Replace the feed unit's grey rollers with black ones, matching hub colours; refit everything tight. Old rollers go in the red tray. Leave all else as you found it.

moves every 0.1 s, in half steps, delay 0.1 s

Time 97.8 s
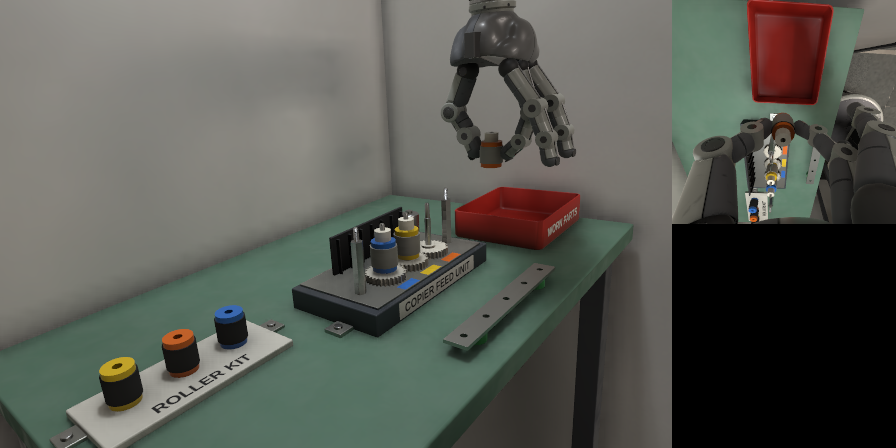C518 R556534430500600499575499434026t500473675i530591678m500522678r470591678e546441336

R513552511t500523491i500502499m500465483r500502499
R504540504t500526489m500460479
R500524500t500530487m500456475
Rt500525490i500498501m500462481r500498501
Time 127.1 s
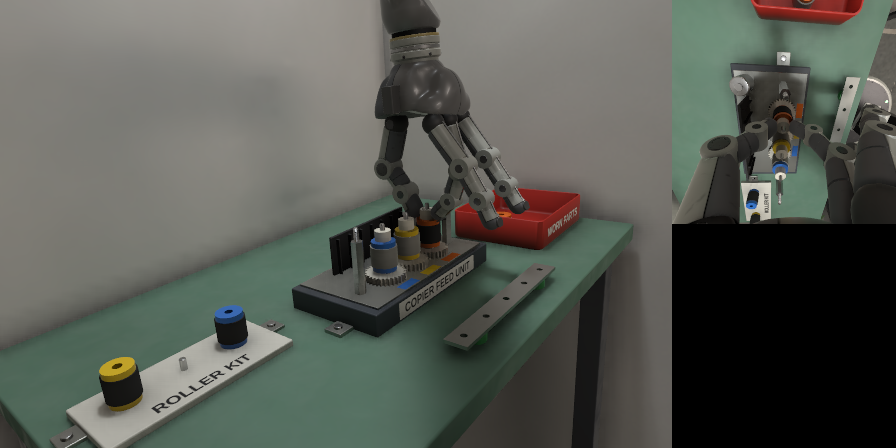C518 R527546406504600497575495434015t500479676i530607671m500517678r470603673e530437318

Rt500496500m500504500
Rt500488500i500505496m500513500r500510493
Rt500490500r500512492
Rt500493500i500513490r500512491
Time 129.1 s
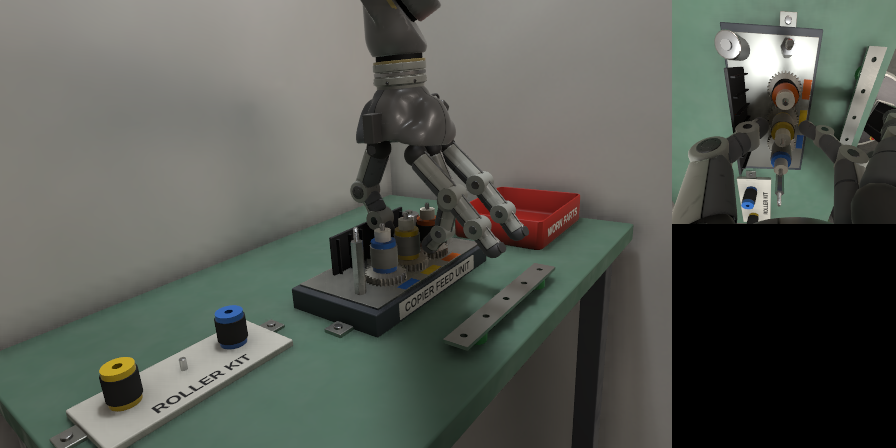C518 R519552397500600499575499434041t500467676i530624657m500531678r470625657e528435312

Rt500504500m500495500
R500500500t500505500
Rt500505500m500495500
Rt500505500m500495500
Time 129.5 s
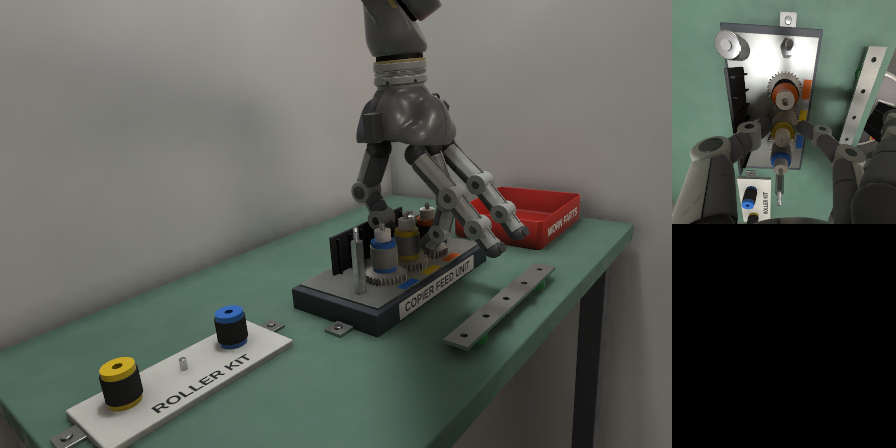C518 R519552397500600500575500434034t500470676i530624657m500527678r470625657e528435312

Rt500505500m500495500
Rt500500499m500495500
Rt500507498i500499501m500490497r500499501
Rt500521492i500494505m500470486r500494505
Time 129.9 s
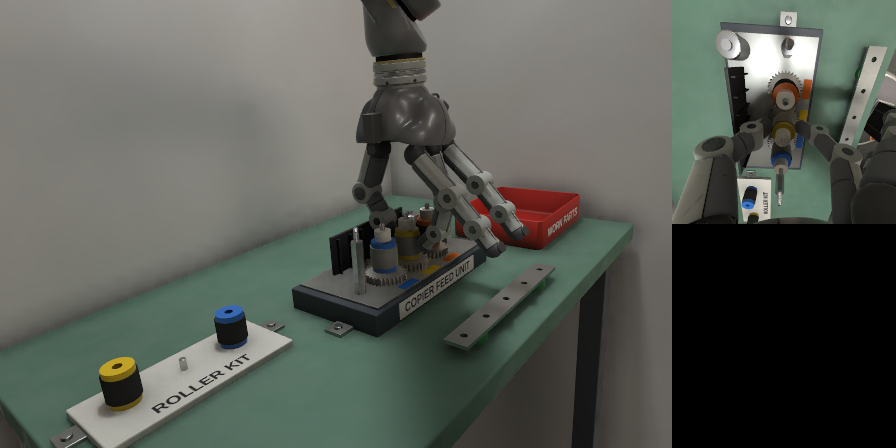C518 R519552397500600500575499434029t500472676i530624657m500524679r470625657e528435312

Rt500533485i500493506m500454473r500493506
Rt500536482i500492506m500450469r500493506
Ri500492506r500492506
Rt500533485i500492506m500453473r500492506
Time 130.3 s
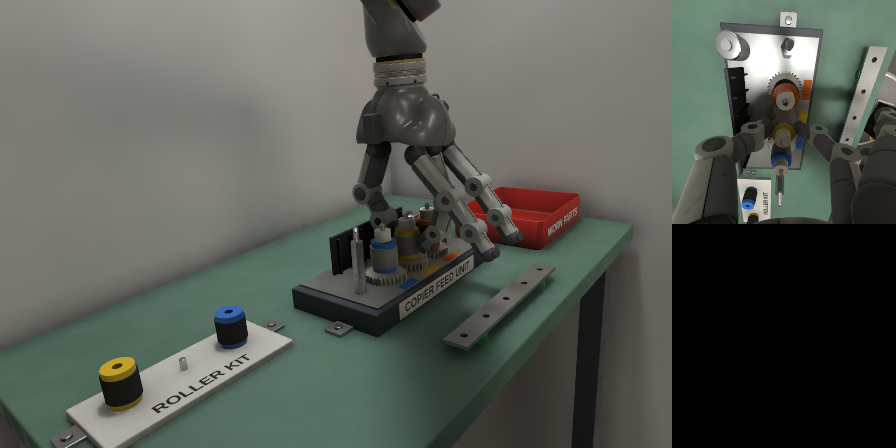C518 R519552397500600500575499434024t500475675i530617663m500522677r470618663e528435312

Rt500533484i500492505m500452472r500492506
Rt500535483i500492505m500450470r500492505
Ri500492505r500492505
R500494498i500492505r500493504
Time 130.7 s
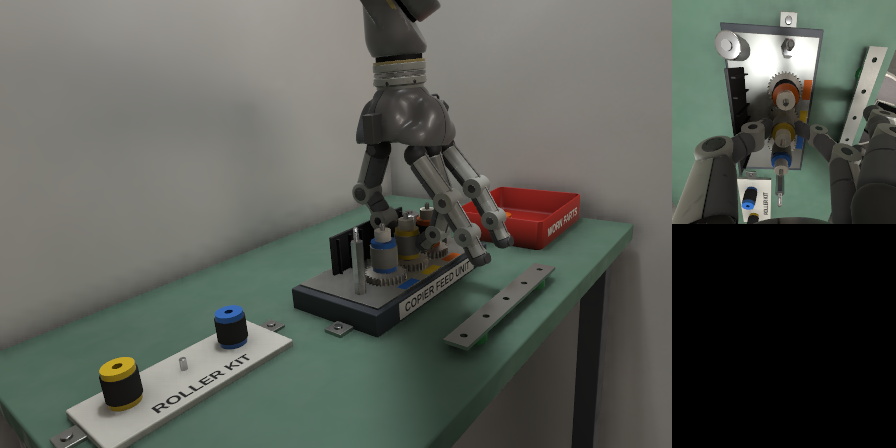C518 R519552397500600500575499434024t500475675i530607670m500522677r470608670e528435312

R500490498i500492505r500493504
R500488498i500492504r500494503
R500484498
R500480498r500497501
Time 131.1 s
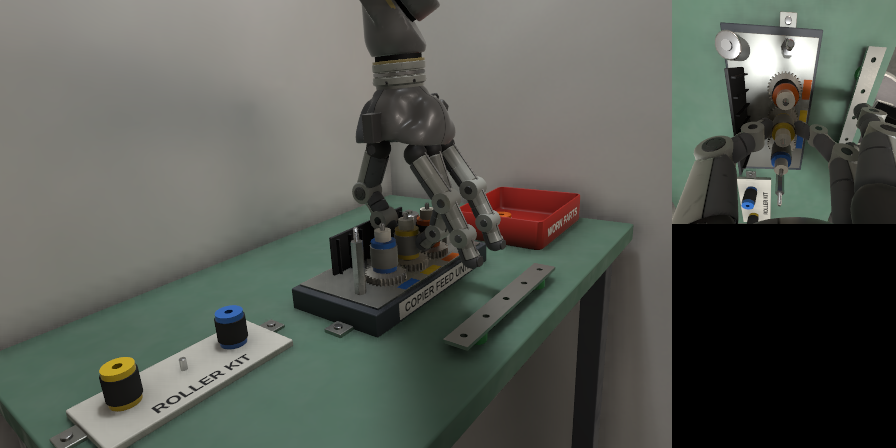C518 R519552397501600499575499434024t500475675i530598675m500522677r470600674e528435312

R500486498t500533485i500497501m500453473r500496502
R500488500m500452472r500496502
R500484498t500535484m500450470
R500470498t500533485m500453472r500498501
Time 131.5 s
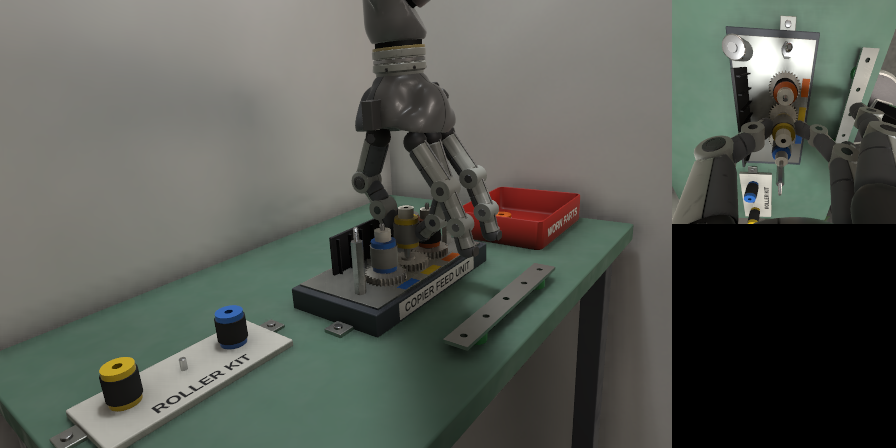C518 R519548397500600500575500434024t500475675i530594676m500522677r470596676e529433311

R500454500t500528488i500498501m500459478r500498501
R504432502t500526489m500461480
R511424511t500521492i500496502m500468486r500497501
R538446536t500518494i500498501m500473489
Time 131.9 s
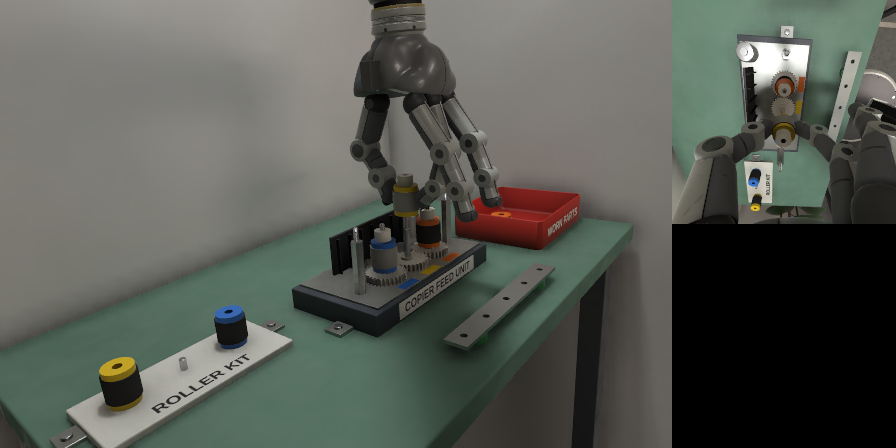C518 R520536398500600500575500434024t500475675i530593677m500522677r470594677e531430308

R566474563500500500500t500521492i500501500m500467485r500499500
R579492575t500525490i500502499m500462481r500501499
R579498573t500529487i500502499m500458477r500502499
R577500574t500524491i500499500m500464483r500499500
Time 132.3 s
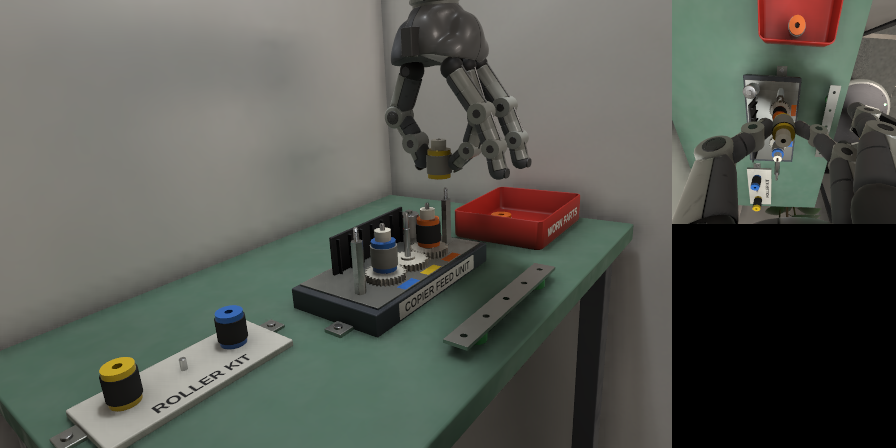C518 R534531411500600500575500434025t500475675i530592677m500522678r470592677e536430316

R579502573t500518494i500497501m500472488r500497501
R581502573t500516495i500499500m500475490r500499500
R579502573i500501500r500501500
R575514572t500518493i500503499m500472488r500503499
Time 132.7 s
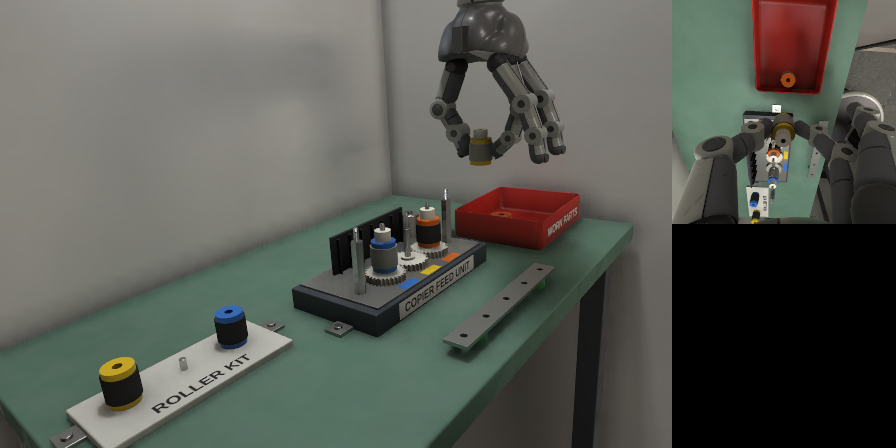C518 R552531428500600499575499434025t500474676i530591678m500523678r470591677e543438331

R570530564
R550548547t500522492m500467485
R527560527t500526489i500501499m500462481r500501499
R511554511t500529487m500458477
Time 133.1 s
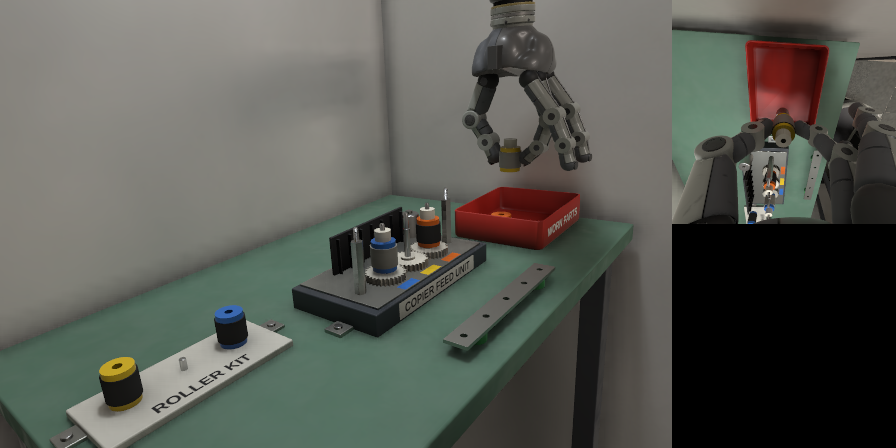C518 R565539440500600499575499434025t500474675i530593677m500522678r470593677e550448344

R502538502t500532485m500454473
R498518498t500535483m500450469r500501500
Rt500530487i500499501m500455475r500499501
R500500500t500524490i500494503m500462481r500494503
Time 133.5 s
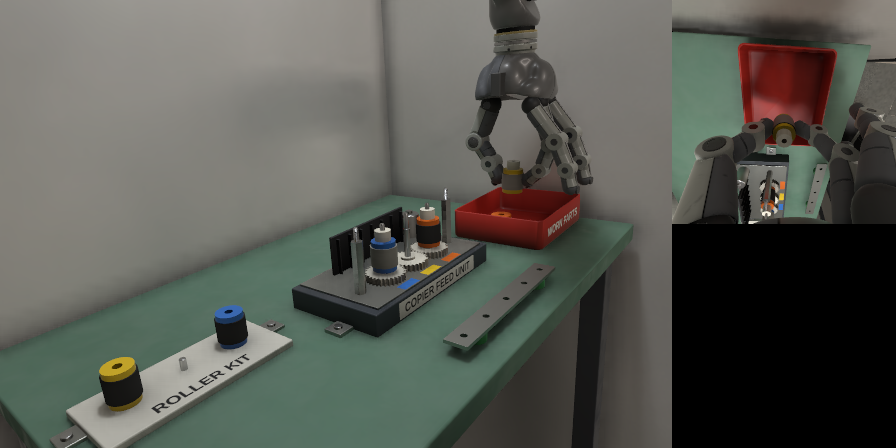C518 R566546441500600500575500434024t500475675i530594676m500522678r470594676e550452347

Rt500519493i500493503m500469486r500492503
R500502500t500514496i500496501m500476491r500496501
R500512502t500512496i500501499m500479492r500501499
R500528502t500511496i500504498m500481493r500505498
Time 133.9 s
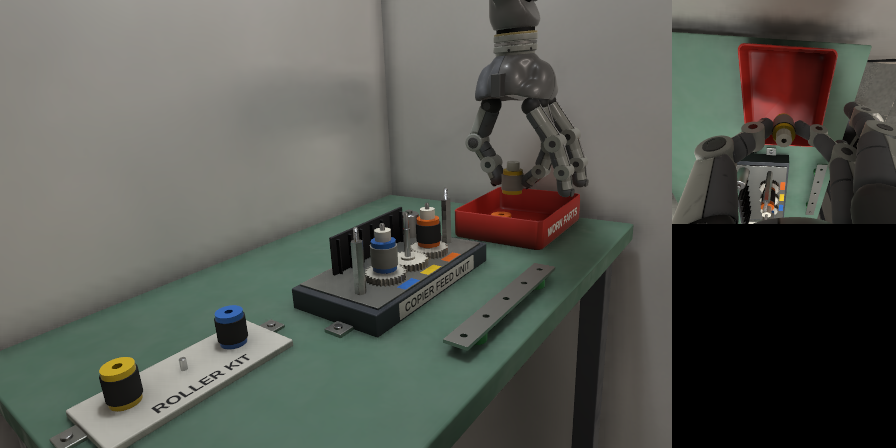C518 R566547441500600500575500434025t500474676i530588679m500523678r470588679e550452347

R502546502t500511497i500505498m500483494
R500556500t500510497m500484494r500504499
R500550500m500485495
R500538500i500502500
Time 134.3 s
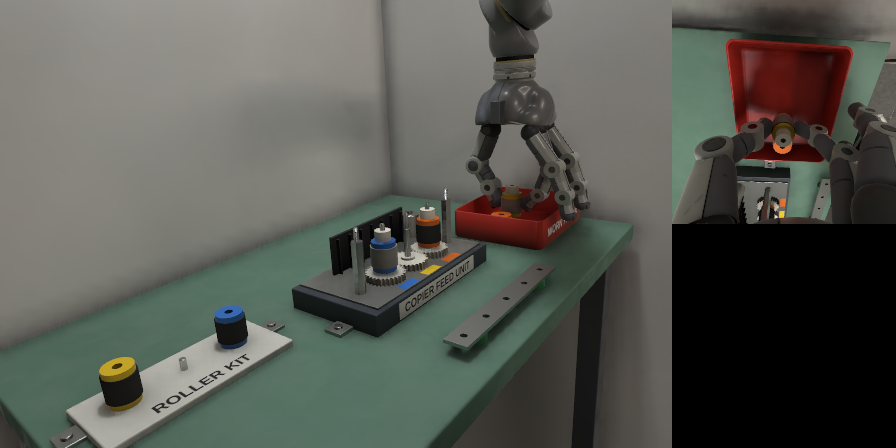C518 R566557441500600500575500434026t500474676i530593677m500523678r470593677e550456349

R500524500t500510497m500486495
R500514500
R500506500t500509497
Rt500510497m500485495
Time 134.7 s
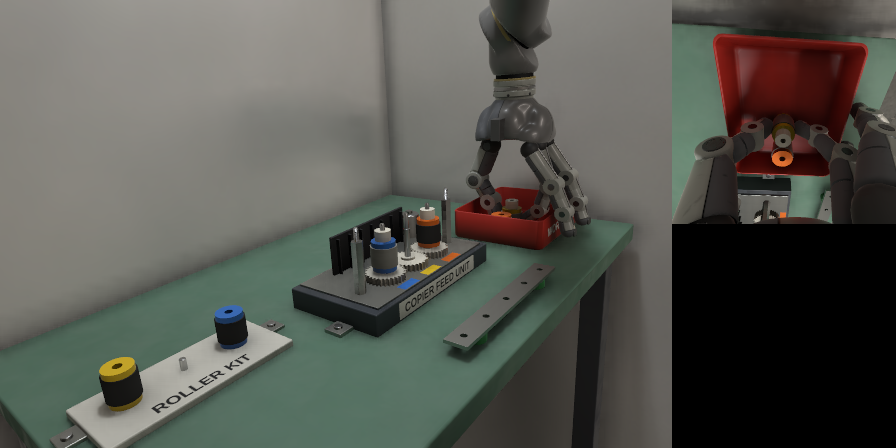C518 R566562442500600500575500434026t500474676i530595677m500523678r470594677e549458350

Rt500512496m500482493
Rt500514495m500479492
Rt500511496m500483494
Rt500504499m500494498
Rt500499500m500501500
Rt500498500m500502500
Rt500496500m500503500
Rt500496500m500504500
Rt500495500i500515492m500505500r500515492
Rt500498500i500519490r500520489
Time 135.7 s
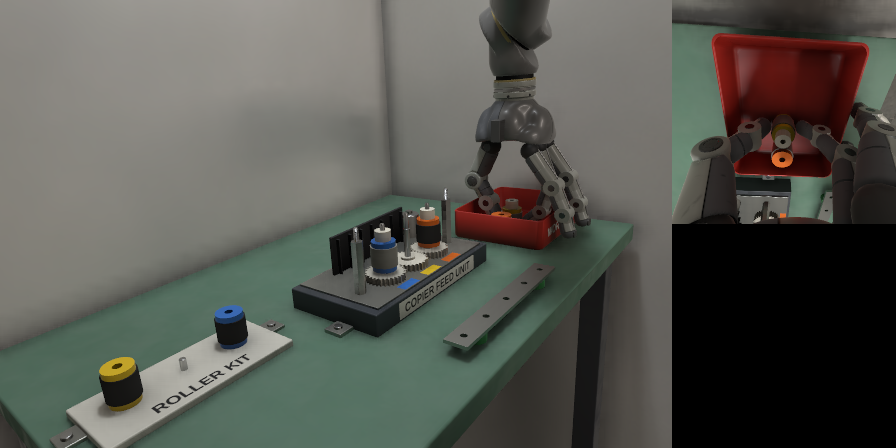C518 R566562442500600500575500434034t500469676i530595677m500527678r470594676e549459351

R500496500t500499500i500518489r500523485
R500482500i500513490r500516489
R500462500i500510492r500511491
R498436498i500510492r500506495
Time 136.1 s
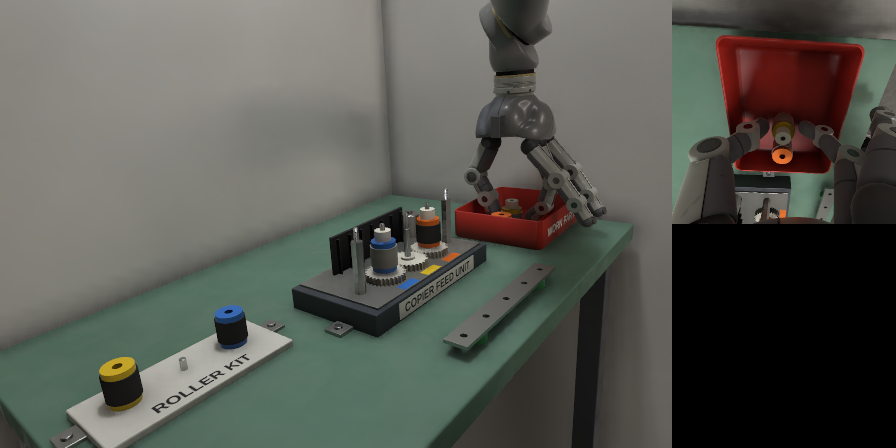C518 R566560442500600500575500434039t500468676i530616664m500530678r470620661e549458350

R495418495r500502498
R482412484r500505496
R464418470i500501499
R442442452
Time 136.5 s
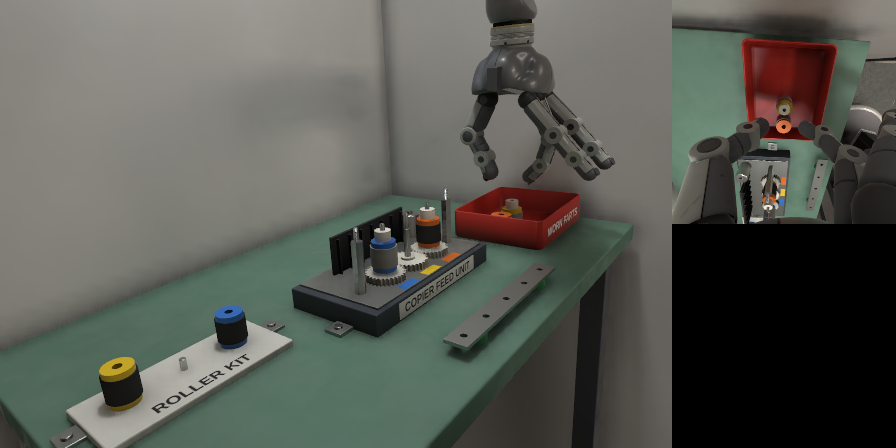C518 R563542439500600500575500434039t500468676i530624658m500530678r470623659e549450345

R427466440r500501499
R420486437
R420498435
R420502433
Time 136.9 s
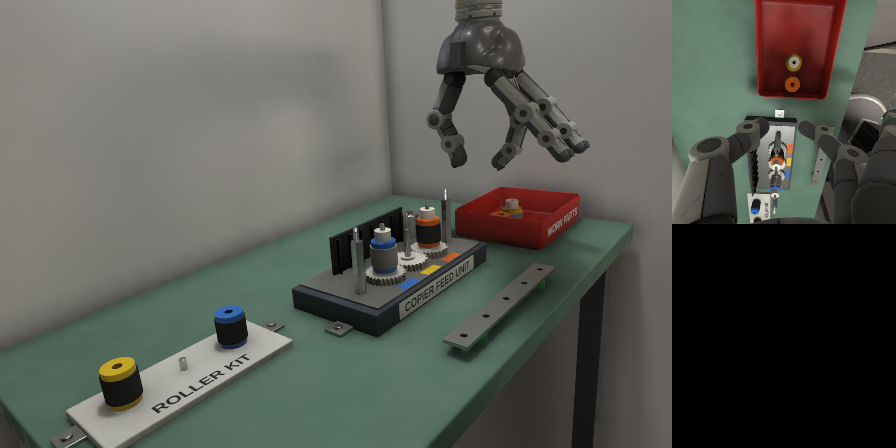C518 R547535426500600501575500434039t500468676i530624657m500530678r470625657e542440332

R420500433
R420498433
R420500433
R420500435
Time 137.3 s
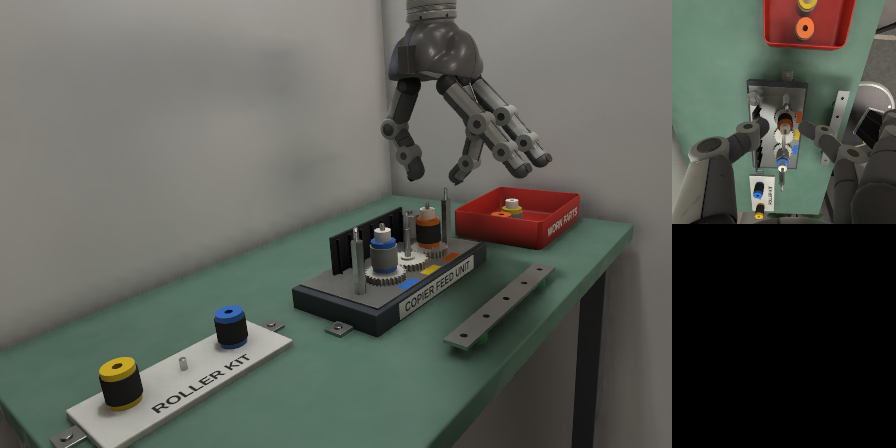C518 R529535411500600501575500434039t500468676i530624657m500530678r470625657e535434319

R420500435
R420500435
R420500433
R420500433
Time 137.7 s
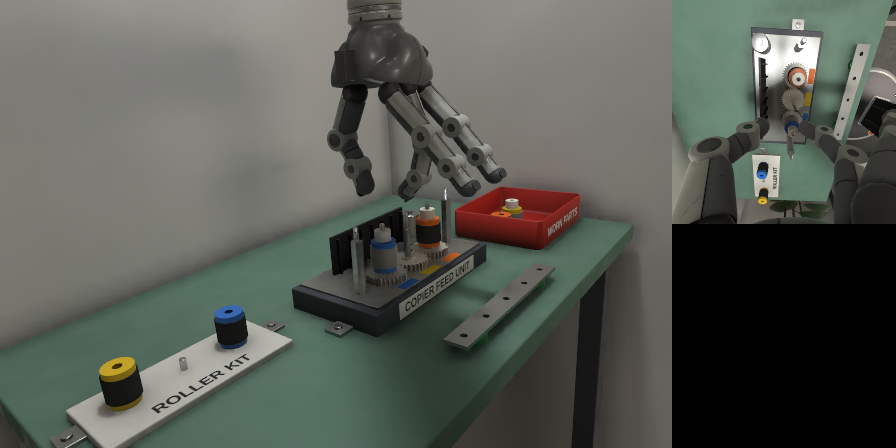C518 R511535396500600500575500434039t500468676i530624657m500530678r470625657e530430307

R420500435
R420500435
R420500435
R420500435
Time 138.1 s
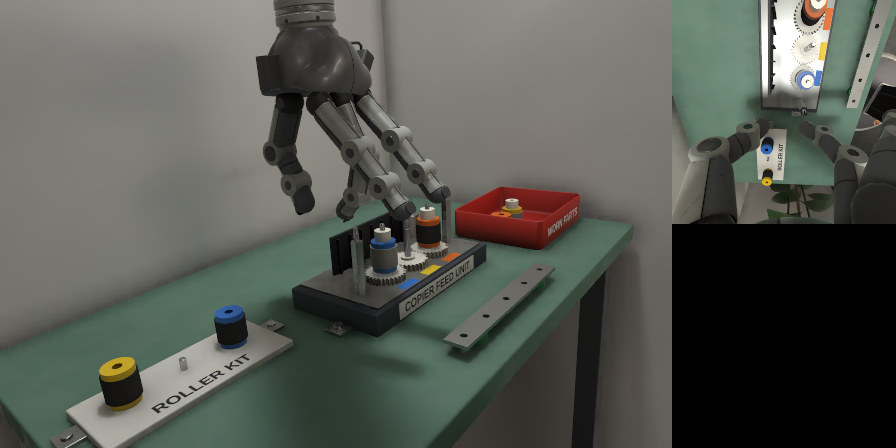C518 R493535381500600500575500434039t500468676i530624657m500530678r470625657e525429296

R422500435
R422500435
R420500433
R420500433
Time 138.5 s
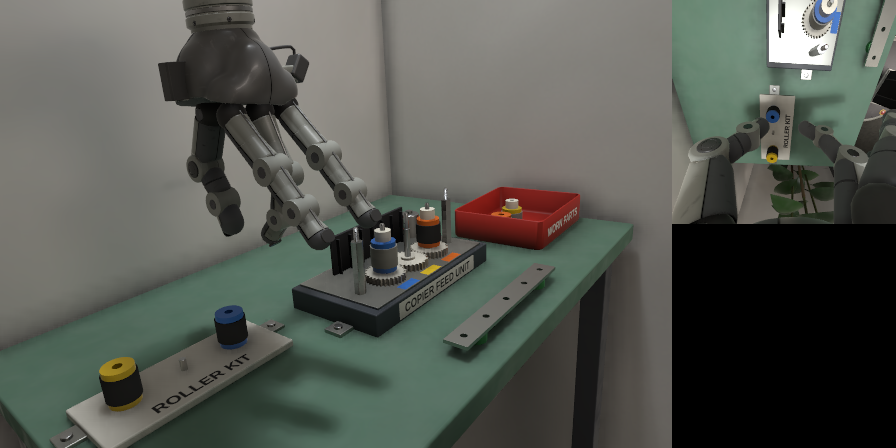C518 R475535366500600500575500434039t500468676i530624657m500530678r470625657e521430287

R420502435
R420506437
R424516436
R437536447
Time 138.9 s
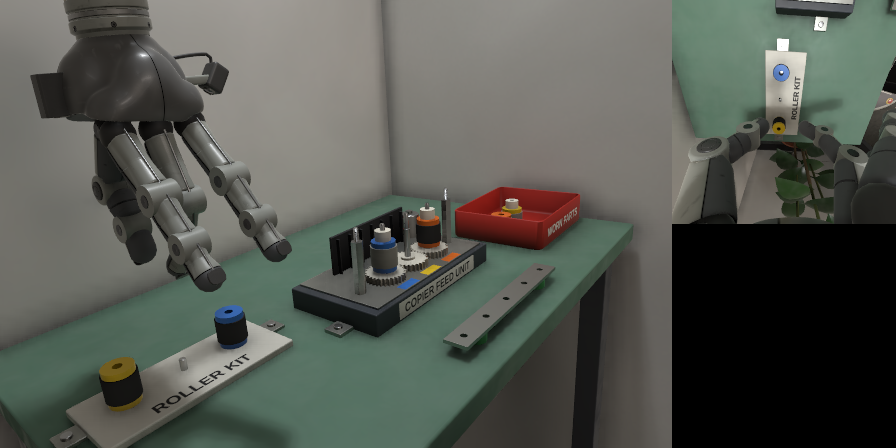C518 R457536351501600500575500434039t500468676i530624657m500530678r470625657e516434280

R455552463
R478552482
R493540495
R500520500
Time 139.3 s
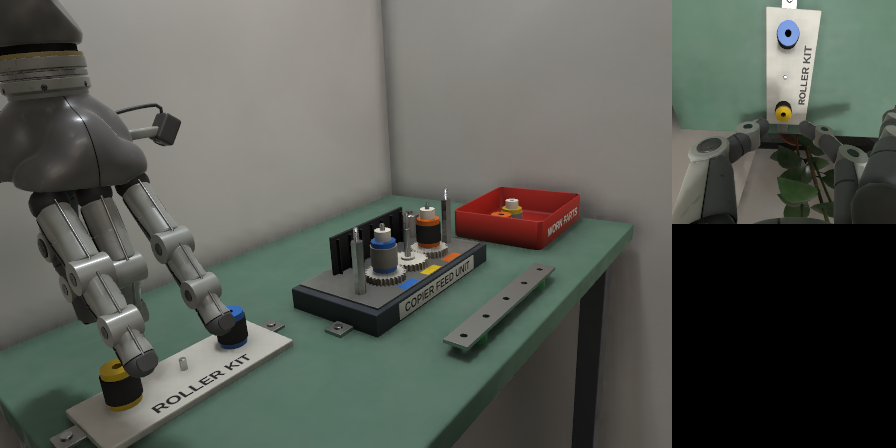C518 R449547344501600500575499434039t500468676i530624657m500530678r470625657e510440276

hold
hold
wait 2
R500516500t500496500m500503500
R502532498
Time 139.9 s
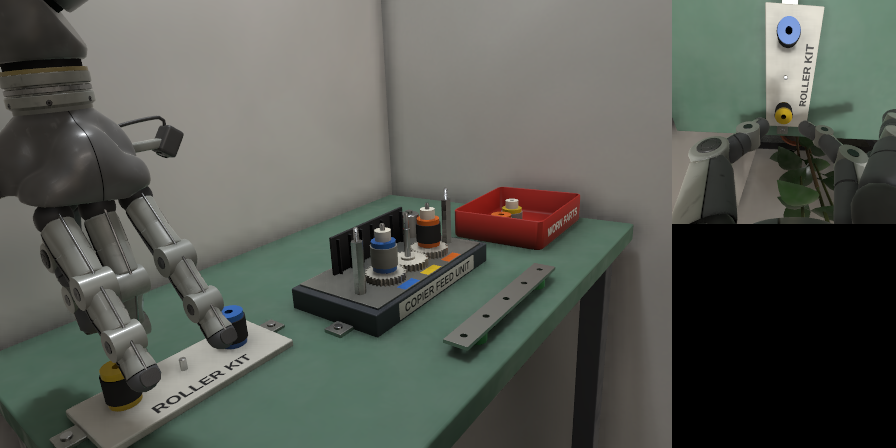C518 R448548344500600500575500434039t500468676i530624657m500530678r470625657e509441276

R502546498t500497500m500503500
R502548500
R502538500
R500524500
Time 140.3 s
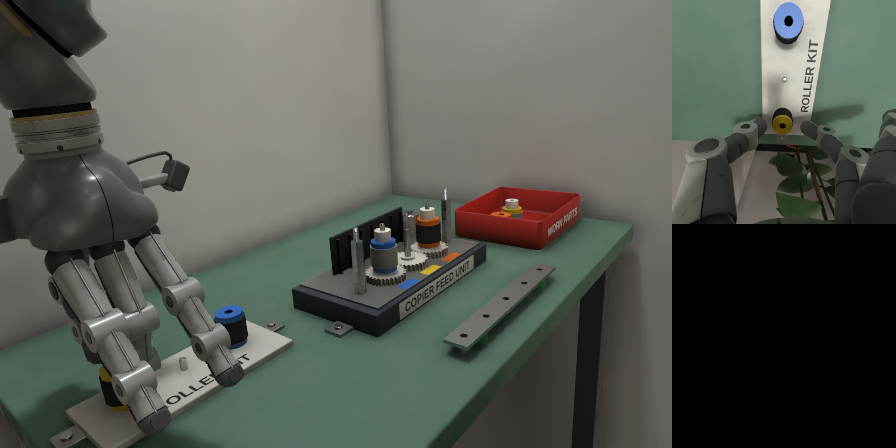C518 R449557344500600500575500434045t500465676i530624657m500533678r470625657e506445277

hold
R500502502
hold
hold
